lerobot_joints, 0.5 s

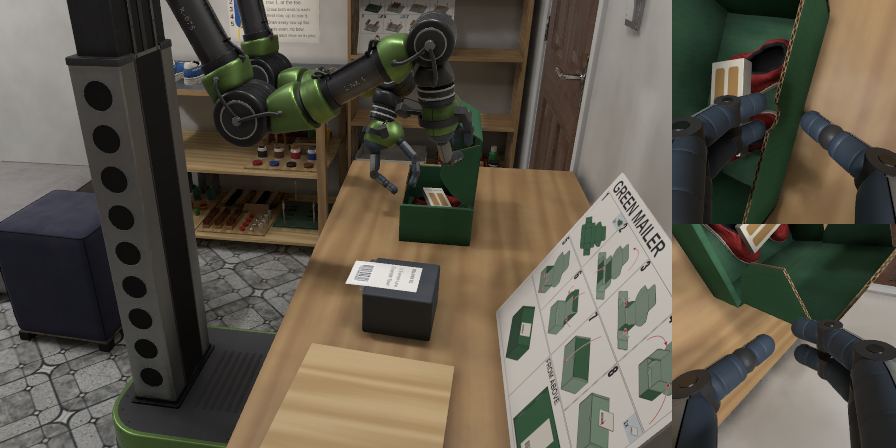R joints 5 20 100 5 -112 -73, 616 -166 1027, 32 65 -69, 17 67 72, 13, tips 0 -16 145, 12 14 147, -12 15 147. L joints -18 5 96 28 -107 21, 504 -1 880, 42 -37 -83, -91 -16 -38, 26, tips 0 22 145, 12 -21 147, -12 -21 147. Torso joints 695. Base. Camera 581 -1217 1378, -17 88 -44, 98 18 -1
{"right_j1.pos": 5.1, "right_j2.pos": 19.5, "right_j3.pos": 100.3, "right_j4.pos": 4.8, "right_j5.pos": -112.5, "right_j6.pos": -73.0, "right_grip.pos": 10, "right_thumb_x.pos": 0.0, "right_thumb_y.pos": -15.7, "right_thumb_z.pos": 145.1, "right_index_x.pos": 11.5, "right_index_y.pos": 14.3, "right_index_z.pos": 147.1, "right_middle_x.pos": -11.5, "right_middle_y.pos": 14.9, "right_middle_z.pos": 147.0, "left_j1.pos": -18.0, "left_j2.pos": 4.8, "left_j3.pos": 96.2, "left_j4.pos": 28.2, "left_j5.pos": -107.1, "left_j6.pos": 21.3, "left_grip.pos": 20, "left_thumb_x.pos": 0.0, "left_thumb_y.pos": 21.6, "left_thumb_z.pos": 145.2, "left_index_x.pos": 11.5, "left_index_y.pos": -21.3, "left_index_z.pos": 147.0, "left_middle_x.pos": -11.5, "left_middle_y.pos": -21.1, "left_middle_z.pos": 146.6, "t1.pos": 694.6, "forward.pos": 0.0, "left.pos": 0.0, "turn_left.pos": 0.0}

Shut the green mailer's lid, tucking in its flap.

{"right_j1.pos": -0.8, "right_j2.pos": 22.8, "right_j3.pos": 105.8, "right_j4.pos": -2.9, "right_j5.pos": -111.0, "right_j6.pos": -81.6, "right_grip.pos": 11, "right_thumb_x.pos": 0.0, "right_thumb_y.pos": -15.9, "right_thumb_z.pos": 145.6, "right_index_x.pos": 11.5, "right_index_y.pos": 14.3, "right_index_z.pos": 147.1, "right_middle_x.pos": -11.5, "right_middle_y.pos": 14.5, "right_middle_z.pos": 146.8, "left_j1.pos": -14.9, "left_j2.pos": 0.4, "left_j3.pos": 107.9, "left_j4.pos": 24.4, "left_j5.pos": -112.5, "left_j6.pos": 11.6, "left_grip.pos": 21, "left_thumb_x.pos": 0.0, "left_thumb_y.pos": 22.2, "left_thumb_z.pos": 145.0, "left_index_x.pos": 11.5, "left_index_y.pos": -21.9, "left_index_z.pos": 147.4, "left_middle_x.pos": -11.5, "left_middle_y.pos": -21.1, "left_middle_z.pos": 146.4, "t1.pos": 694.6, "forward.pos": 0.1, "left.pos": 0.0, "turn_left.pos": 0.0}
